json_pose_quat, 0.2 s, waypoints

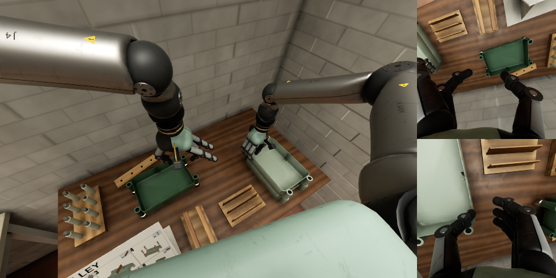R 471 -341 179, -19 16 -97, -18 96 19, 31, tips 0 -29 146, 23 20 147, 0 19 147, -23 19 147. L 397 -13 400, 0 -2 -100, 12 99 -2, 52, tips 0 36 145, 23 -103 129, 0 -34 146, -23 -101 131. Base. Camera 128 -23 831, 59 -17 -79, -28 -96 0
{"right": {"position": [0.471, -0.341, 0.179], "rotation": [0.088, 0.101, -0.987, -0.088], "gripper": 0.031, "thumb": [0.000, -0.029, 0.146], "index": [0.023, 0.020, 0.147], "middle": [0.000, 0.019, 0.147], "ring": [-0.023, 0.019, 0.147]}, "left": {"position": [0.397, -0.013, 0.400], "rotation": [0.001, 0.062, 0.998, -0.010], "gripper": 0.052, "thumb": [0.000, 0.036, 0.145], "index": [0.023, -0.103, 0.129], "middle": [0.000, -0.034, 0.146], "ring": [-0.023, -0.101, 0.131]}, "base": [0.000, 0.000, 0.000]}

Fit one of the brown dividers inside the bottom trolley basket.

{"right": {"position": [0.454, -0.330, 0.167], "rotation": [0.083, 0.220, -0.969, -0.080], "gripper": 0.019, "thumb": [0.000, -0.018, 0.143], "index": [0.023, 0.014, 0.145], "middle": [0.000, 0.014, 0.145], "ring": [-0.023, 0.014, 0.145]}, "left": {"position": [0.398, -0.013, 0.399], "ring": [-0.023, -0.103, 0.129]}, "base": [0.000, 0.000, -0.001]}
